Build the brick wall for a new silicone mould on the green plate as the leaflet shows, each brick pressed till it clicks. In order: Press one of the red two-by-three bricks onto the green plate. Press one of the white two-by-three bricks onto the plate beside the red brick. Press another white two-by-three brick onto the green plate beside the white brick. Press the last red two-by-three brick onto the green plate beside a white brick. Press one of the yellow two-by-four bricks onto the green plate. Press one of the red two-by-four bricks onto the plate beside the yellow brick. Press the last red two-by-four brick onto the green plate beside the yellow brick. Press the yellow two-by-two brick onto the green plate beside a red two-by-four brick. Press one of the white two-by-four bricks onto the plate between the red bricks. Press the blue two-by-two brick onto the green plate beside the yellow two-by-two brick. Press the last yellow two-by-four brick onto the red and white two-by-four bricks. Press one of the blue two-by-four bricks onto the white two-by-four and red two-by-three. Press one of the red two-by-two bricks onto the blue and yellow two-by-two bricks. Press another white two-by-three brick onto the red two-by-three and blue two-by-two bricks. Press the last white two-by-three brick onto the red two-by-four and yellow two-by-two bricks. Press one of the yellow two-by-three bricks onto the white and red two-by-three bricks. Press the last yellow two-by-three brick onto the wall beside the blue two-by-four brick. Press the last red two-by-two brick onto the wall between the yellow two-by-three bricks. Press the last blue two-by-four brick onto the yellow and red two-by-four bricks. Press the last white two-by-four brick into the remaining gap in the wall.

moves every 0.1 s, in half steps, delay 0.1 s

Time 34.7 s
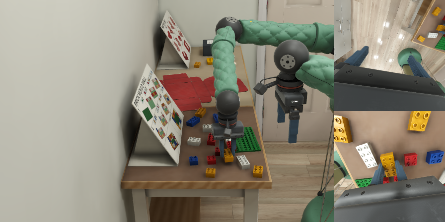C526 R544712601499600500401499489030e560625724 L573647517500600500499500600110e680644476

R567464586
R573484594501504498500
R574496597501506498500e508482577
R574500597501506498500e510484577
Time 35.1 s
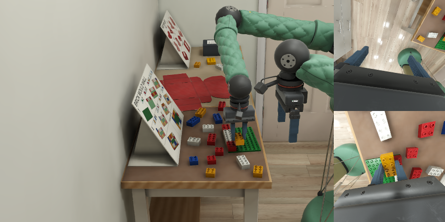C526 R558708620499600500400499493030e562618742 L573647517500600500498500600110e680644476

R570500589501504498500e511490570
R562506577501504498500e508500560
R545516559e505508539
R528528535e498518519
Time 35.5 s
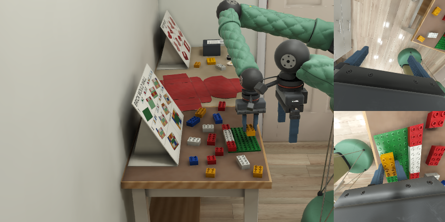C526 R570710636499600500400499496030e564616756 L573647517500600500498500600110e680644476

R513528516e493524502
R503514505500502500500e495512493
Re497506495
hold
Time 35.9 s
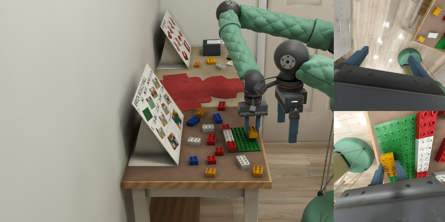C526 R571714638500600500400500496030e564617757 L572647517500600500499500600110e680644476

hold
R504506501
R504516501
R503518500
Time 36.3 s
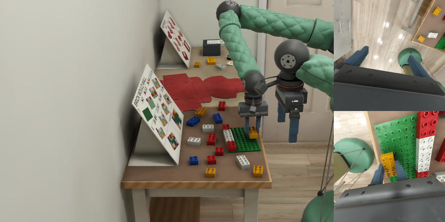C526 R572715638500600500400500496030e564618757 L573647517500600500499500600110e680644476

R502514501
R502520501
R503528502
R503530502
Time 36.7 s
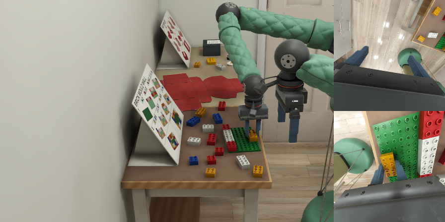C526 R572718638499600500400499496030e563620756 L573647517500600500499500600110e680644476

hold
R503514502
R503504502
R503500502
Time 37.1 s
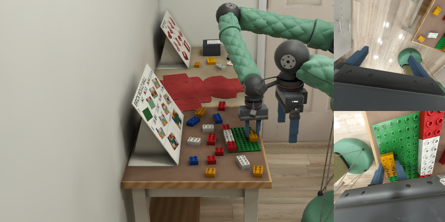C526 R572718638499600500400499497030e563620756 L572647517500600500498500600110e680644476

hold
hold
hold
R502500501500500500513
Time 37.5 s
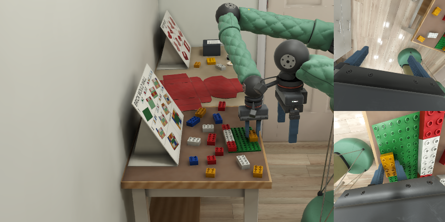C526 R572718638500600500400500496030e563620756 L573647517500600500498500600110e680644476

hold
hold
hold
R503492502
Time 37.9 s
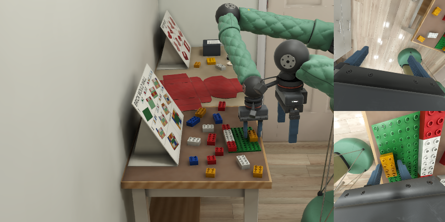C526 R572718638500600500400500496043e563620756 L573647517500600500498500600110e680644476

R501472506
R499456514500502500500e507480511
R491464544500504500500e513482538
R480480576500506500500e518496573
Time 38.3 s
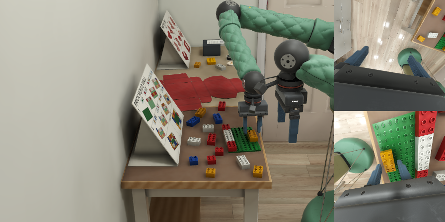C526 R571712641500600501400500498043e565616761 L573647517500600500499500600110e680644476

R470494609498508499500e528508604
R465496628498510499500e538508619
R463498637500510500500e545510623
R466498636502510501500e550512617
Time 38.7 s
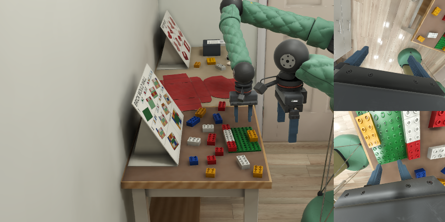C526 R563712666500600499400500504043e574617786 L573647517500600500499500600110e680644476

R464498635502512501500e556516613
R464498635500512500500e562516608
R463498637501510498500e566518603
R464498632500510500500e568516595
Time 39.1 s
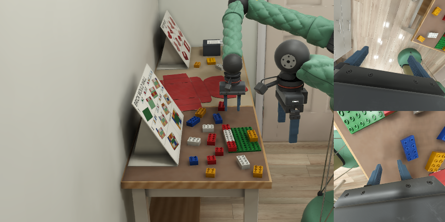C526 R555712695500600500401500512043e588619812 L573647517500600500498500600110e680644476

R469500616500510500500
R475502595502508501500
R484514562
R492528529
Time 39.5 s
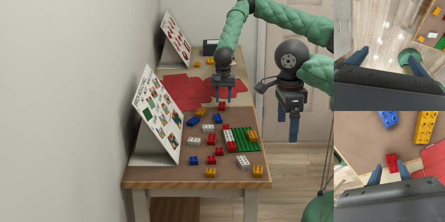C526 R550713715500600500402500518043e599623826 L573647517500600500498500600110e680644476

R497534510500502500500
R499530504
R502516501500500500500
hold
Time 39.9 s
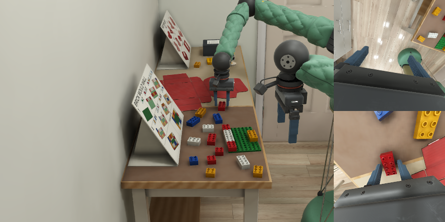C526 R549719716500600500402500518043e599626826 L572647517500600500499500600110e680644476

hold
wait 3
R502500501
hold
hold
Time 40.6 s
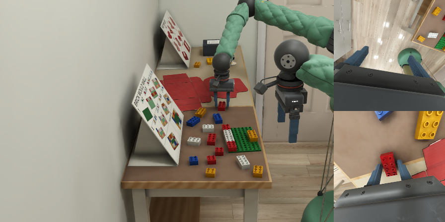C526 R549720716500600500402500518043e598627826 L573647517500600500498500600110e680644476

hold
R502498501500500500460
R502498501500500500460
R502498501500500500464
hold
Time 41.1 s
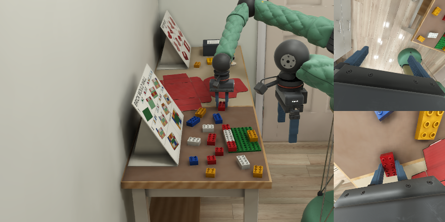C526 R549720716500600500402500518030e598626826 L573647517500600500498500600110e680644476

R505488494
R509472482500498500500e486482482
R519460454500496500500e473472463
R529458421499492502500e456472442
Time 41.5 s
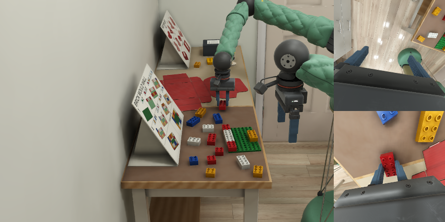C526 R551715711500600500401500517030e596623823 L573647517500600500498500600110e680644476

R538468397500490500500e440478422
R541484387500488500500e433484411
R544494384500488500500e430490401
R543498388498488499500e436492398
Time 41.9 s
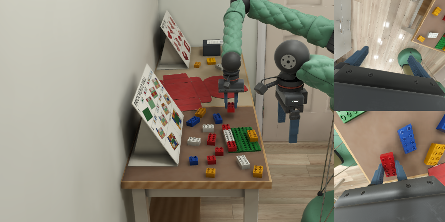C526 R559711688500600501400500509030e584618806 L573647517500600500498500600110e680644476

R544498387497488500500
R543498388499490502500
R539496396500490500500
R534496409498490499500e459500406
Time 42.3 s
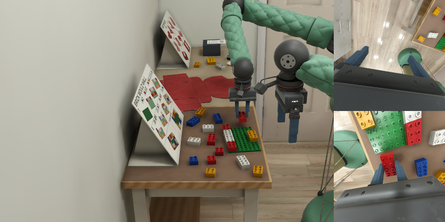C526 R568711664500600501400500501030e572616784 L573647517500600500499500600110e680644476

R524498437
R516498467499496502500
R508498486
hold
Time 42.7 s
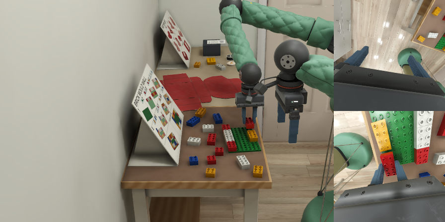C526 R571711654500600500400500497030e569616774 L573647517500600500499500600110e680644476

hold
hold
R502506501
R502516501
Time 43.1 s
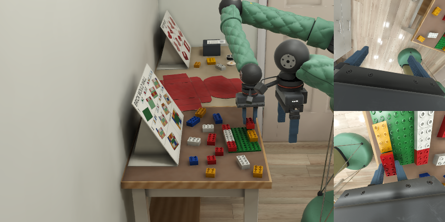C526 R571712654500600500400500497030e569616774 L573647517500600500498500600110e680644476

R502520501
R501516498
R501514498
R502514501
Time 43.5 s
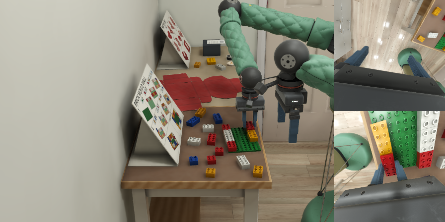C526 R571716654500600500400500497030e568619773 L573647517500600500498500600110e680644476

R502522504
R502530504
R502532504501500498500
hold
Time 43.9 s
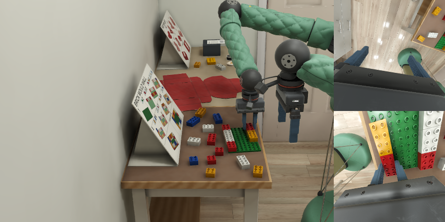C526 R571718654499600500400499497030e567620773 L573647517500600500498500600110e680644476

R502516504
R502506504
R502502504
hold
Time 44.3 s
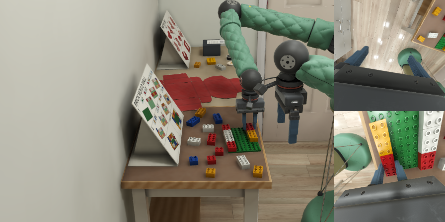C526 R571718654500600500400500497030e567620773 L572647517500600500498500600110e680644476

hold
hold
R503502502501500498513
hold
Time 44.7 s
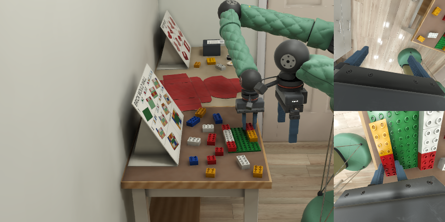C526 R571718654500600500400500497030e567620773 L573647517500600500498500600110e680644476

hold
hold
R502494501
R502474501e502484494
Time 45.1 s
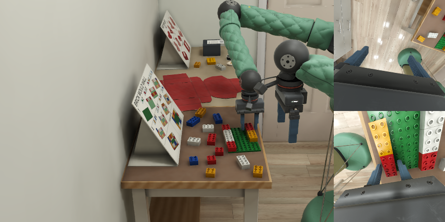C526 R571718654500600500400500497043e567620773 L573647517500600500498500600110e680644476

R494456498
R469462488499506502500
R439482477500510500500
R412496466500514500500
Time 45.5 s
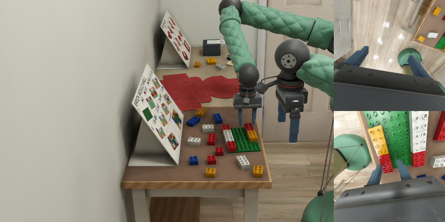C526 R564712651500600500400500501043e568617771 L573647517500600500498500600110e680644476

R397498459500516500500e480518448
R393498458499516502500e481518444
R394496460499516502500e480522441
R409498466499514502500
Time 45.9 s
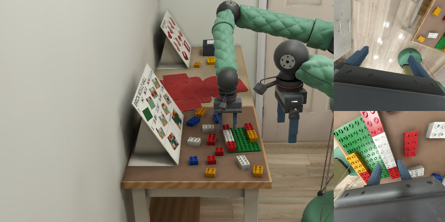C526 R542712642501600500401501512043e564620762 L572647517500600500498500600110e680644476

R426500472499512502500
R452514483500508503500
R476528491
R491534498
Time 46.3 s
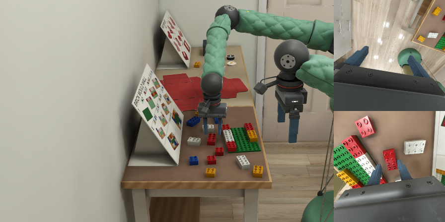C526 R531715637500600501402500518043e562624755 L573647517500600500499500600110e680644476

R500528500
R503516502
hold
hold
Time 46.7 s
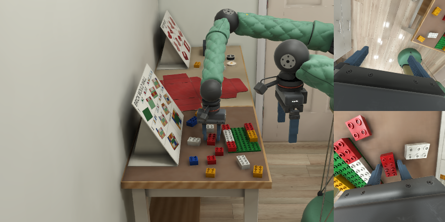C526 R530720637500600500402500518043e561626755 L573647517500600500498500600110e680644476

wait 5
R503496502500500500460
R503496502500500500460
R502496501500500500460
R502498501500500500490
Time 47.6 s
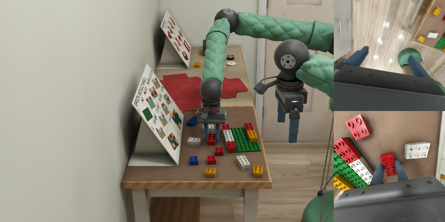C526 R530719638500600501402500518030e562626755 L573647517500600500498500600110e680644476

R510482497500500500490
R523452493500498500490
R555432479499492502500e506464487
R593432467500486500500e506458477
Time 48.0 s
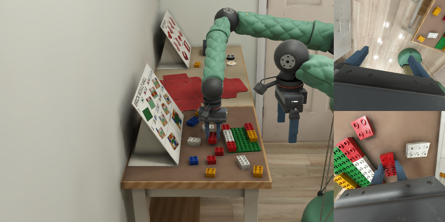C526 R534714636500600500401500517030e563621754 L572647517500600500498500600110e680644476

R619450456500482500500e501470463
R627476453500482500500e497484452
R619496454500482497500e494496449
R606506459500484497500
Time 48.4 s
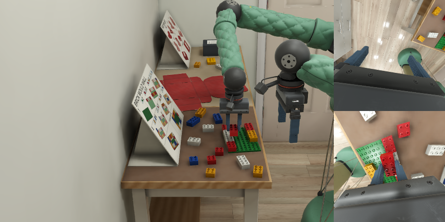C526 R558706627499600500400499504030e563615747 L573647517500600500498500600110e680644476

R575514473498490499500
R544526486500494500500
R522526495
R508514499
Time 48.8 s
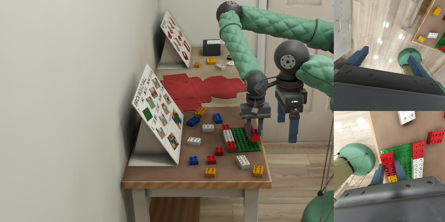C526 R572710621500600501400500497030e562616741 L573647517500600500499500600110e680644476

hold
hold
hold
R500508503
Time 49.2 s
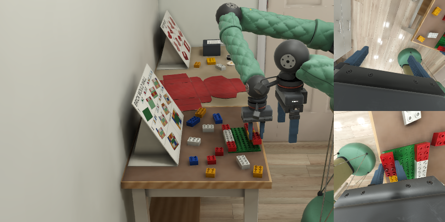C526 R572711621500600501400500497030e562617741 L573647517500600500498500600110e680644476

R500518503500498500500
R501522506
R501518506
R502512504
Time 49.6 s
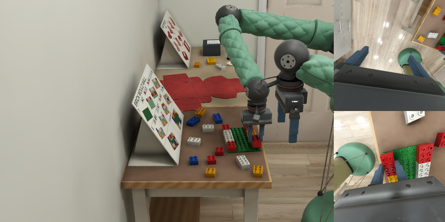C526 R572716622500600501400500496030e561619741 L573647517500600500498500600110e680644476

R503510502
R502520501
R502528501
R502530501
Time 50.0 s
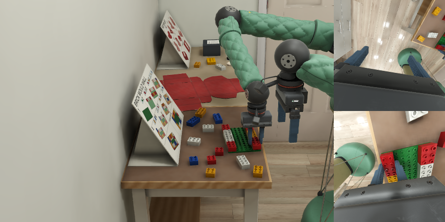C526 R572718622500600501400500497031e561621740 L573646517500600500499500600110e680644476

hold
R502514501
R502504501e499504492
R502500501
